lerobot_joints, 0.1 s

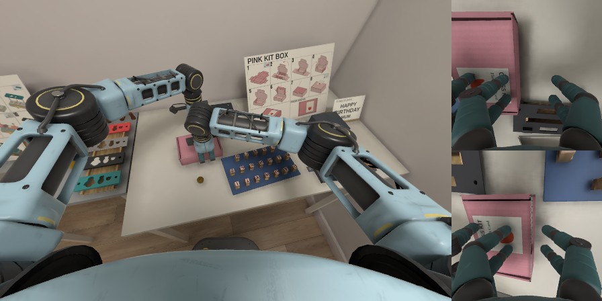R joints 70 4 -85 84 59 -86 -117, 461 80 57, 20 6 -98, -94 -26 -21, 46, tips 19 -31 131, 19 31 131, -19 31 131, -19 -32 131. L joints 89 17 -104 59 97 -78 -123, 581 113 66, -1 0 -100, 96 27 -1, 65, tips 18 46 131, 19 -36 131, -19 -34 131, -19 46 131. Torso joints 673. Base. Head 0 56. Camera 124 0 562, 56 0 -83, 0 -100 0
{"right_j1.pos": 70.5, "right_j2.pos": 3.8, "right_j3.pos": -84.5, "right_j4.pos": 84.0, "right_j5.pos": 59.3, "right_j6.pos": -86.2, "right_j7.pos": -116.6, "right_grip.pos": 42, "right_thumb_x.pos": 18.7, "right_thumb_y.pos": -31.4, "right_thumb_z.pos": 130.8, "right_index_x.pos": 18.6, "right_index_y.pos": 31.2, "right_index_z.pos": 131.2, "right_middle_x.pos": -18.6, "right_middle_y.pos": 31.3, "right_middle_z.pos": 131.1, "right_ring_x.pos": -18.6, "right_ring_y.pos": -32.2, "right_ring_z.pos": 131.2, "left_j1.pos": 88.9, "left_j2.pos": 17.1, "left_j3.pos": -103.6, "left_j4.pos": 59.2, "left_j5.pos": 96.7, "left_j6.pos": -77.6, "left_j7.pos": -122.9, "left_grip.pos": 58, "left_thumb_x.pos": 18.4, "left_thumb_y.pos": 45.9, "left_thumb_z.pos": 130.9, "left_index_x.pos": 18.6, "left_index_y.pos": -35.7, "left_index_z.pos": 131.3, "left_middle_x.pos": -18.6, "left_middle_y.pos": -34.3, "left_middle_z.pos": 131.3, "left_ring_x.pos": -18.6, "left_ring_y.pos": 45.9, "left_ring_z.pos": 130.6, "t1.pos": 673.4, "forward.pos": 0.0, "left.pos": 0.0, "turn_left.pos": 0.0, "pan.pos": -0.1, "tilt.pos": 55.9}

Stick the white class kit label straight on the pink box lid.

{"right_j1.pos": 70.4, "right_j2.pos": 3.5, "right_j3.pos": -84.6, "right_j4.pos": 83.4, "right_j5.pos": 59.6, "right_j6.pos": -86.2, "right_j7.pos": -117.1, "right_grip.pos": 42, "right_thumb_x.pos": 18.7, "right_thumb_y.pos": -31.7, "right_thumb_z.pos": 130.7, "right_index_x.pos": 18.6, "right_index_y.pos": 31.1, "right_index_z.pos": 131.3, "right_middle_x.pos": -18.6, "right_middle_y.pos": 31.2, "right_middle_z.pos": 131.2, "right_ring_x.pos": -18.6, "right_ring_y.pos": -31.1, "right_ring_z.pos": 131.3, "left_j1.pos": 88.6, "left_j2.pos": 17.5, "left_j3.pos": -104.0, "left_j4.pos": 60.5, "left_j5.pos": 95.9, "left_j6.pos": -76.8, "left_j7.pos": -122.0, "left_grip.pos": 65, "left_thumb_x.pos": 18.4, "left_thumb_y.pos": 46.1, "left_thumb_z.pos": 130.9, "left_index_x.pos": 18.6, "left_index_y.pos": -43.7, "left_index_z.pos": 131.3, "left_middle_x.pos": -18.6, "left_middle_y.pos": -44.3, "left_middle_z.pos": 131.3, "left_ring_x.pos": -18.6, "left_ring_y.pos": 46.3, "left_ring_z.pos": 130.6, "t1.pos": 672.6, "forward.pos": 0.0, "left.pos": 0.0, "turn_left.pos": 0.0, "pan.pos": -0.1, "tilt.pos": 55.8}
